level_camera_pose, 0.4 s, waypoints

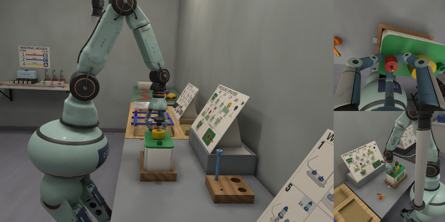R -28 358 1168, 1 99 -11, -20 -10 -97, 38, tips 0 -27 146, 24 14 147, -23 14 146. Base. Camera 1278, 1 22 97, 100 -5 0
R493589542501599489480490403038t500500500i500500500m500500500 B500500500

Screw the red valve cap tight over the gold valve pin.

R493589542500599489561491421039
